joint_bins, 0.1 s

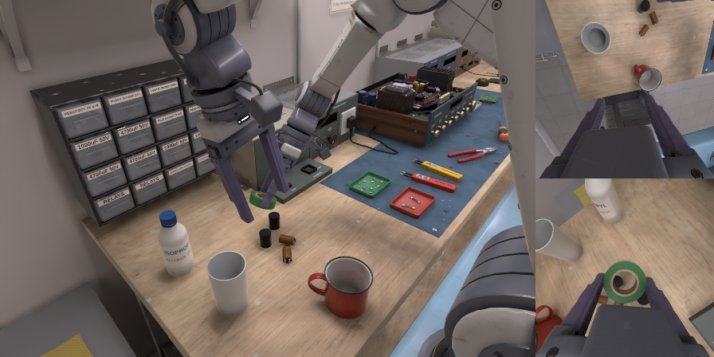R joints -6 49 96 59 37 -91, 775 -7 916, 13 53 -84, 76 -60 -26, 60. L joints 3 10 117 12 63 -11, 593 156 1089, -14 -19 -97, -2 -98 20, 60. Torso joints 754. Camera 311 405 1359, 62 -57 -53, -70 -72 -5

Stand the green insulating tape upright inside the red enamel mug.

133 125 141 145 140 105 159 123 135 122 134 130 128 178 128
